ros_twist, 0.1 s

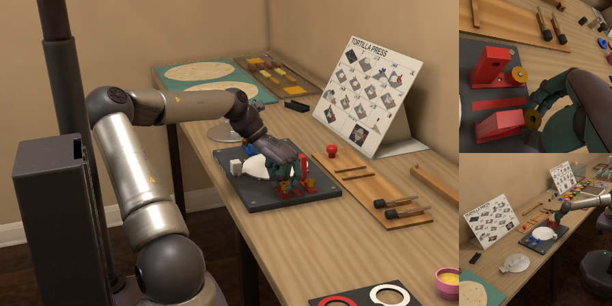R 397 400 51, 1 0 -100, 79 -62 1, 20, tips 14 29 124, 24 64 126, 6 63 125, -10 43 56, -22 42 51. Base. Camera -12 -822 682, 20 90 -39, 97 -25 -7

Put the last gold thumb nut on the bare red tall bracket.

twist: {linear: {x: 0.001, y: 0.002, z: 0.006}, angular: {x: 0.01, y: 0.04, z: 0.68}}
gripper: {position: 0.021}
thumb: {thumb_x: -0.007, thumb_y: -0.037, thumb_z: 0.006}
index: {index_x: 0.008, index_y: 0.028, index_z: 0.005}
middle: {middle_x: 0.000, middle_y: 0.028, middle_z: 0.006}
ring: {ring_x: 0.000, ring_y: 0.000, ring_z: 0.000}
little: {little_x: 0.000, little_y: 0.000, little_z: 0.000}
cmd_vel: {linear: {x: 0.000, y: 0.000}, angular: {z: 0.00}}
